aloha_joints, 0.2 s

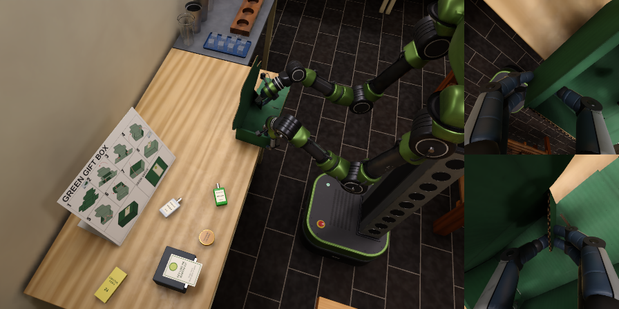R joints -13 15 104 23 -67 133, 650 -66 915, 40 0 -91, -54 -80 -24, 0, tips 0 8 139, 12 25 147, -12 25 147. L joints -6 10 113 28 -87 143, 553 113 896, 9 -4 -100, 63 -77 9, 17, tips 0 17 142, 12 -20 144, -12 -13 144. Torso joints 577. Base. Camera 491 936 2089, 14 -51 -85, -95 -30 3
[-0.110, 0.171, 1.979, 0.487, -1.511, 2.490, 0.13, 0.000, 0.017, 0.142, 0.012, -0.020, 0.144, -0.012, -0.013, 0.144, -0.220, 0.263, 1.823, 0.404, -1.169, 2.326, 0.00, 0.000, 0.008, 0.139, 0.012, 0.025, 0.147, -0.012, 0.025, 0.147, 0.577, 0.000, 0.000, 0.000]

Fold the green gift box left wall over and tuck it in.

[-0.056, 0.158, 1.970, 0.585, -1.498, 2.480, 0.01, 0.000, 0.003, 0.137, 0.012, -0.005, 0.140, -0.012, -0.004, 0.140, -0.218, 0.262, 1.822, 0.415, -1.163, 2.327, 0.00, 0.000, 0.027, 0.124, 0.012, 0.013, 0.144, -0.012, 0.002, 0.139, 0.577, 0.000, 0.000, 0.000]
